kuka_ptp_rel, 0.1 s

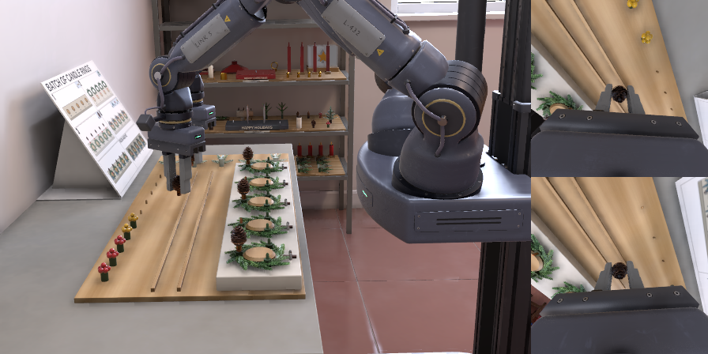R joints 4 48 15 84 -38 57 -35, 545 -167 77, 1 0 -100, 90 -43 0, 26. L joints -23 55 -9 78 -14 54 81, 548 52 77, 1 0 -100, 82 -57 1, 26. Torso joints 451. Base. Camera 373 1280 459, 0 -96 -29, -100 0 -2

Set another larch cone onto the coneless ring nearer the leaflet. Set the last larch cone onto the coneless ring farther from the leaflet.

R: PTP_REL {A1 -0.13, A2 -1.02, A3 1.97, A4 3.03, A5 -1.79, A6 0.03, A7 -7.10}
R: GRIP(19.9)
L: PTP_REL {A1 -1.27, A2 -2.69, A3 -2.98, A4 4.65, A5 1.76, A6 -2.20, A7 7.49}
L: GRIP(19.9)
